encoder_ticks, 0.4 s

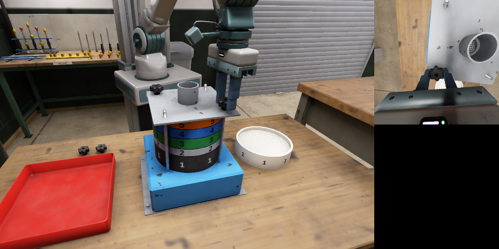R joints -10 38 -26 84 17 63 78, 631 -70 275, 0 -1 -100, -99 12 0, 33. Torso joints 545. Base. Camera 942 -386 461, -72 48 -50, 55 83 1
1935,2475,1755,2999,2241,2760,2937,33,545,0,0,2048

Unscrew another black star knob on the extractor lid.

2028,2456,1899,3000,2141,2744,2386,0,545,0,0,2048
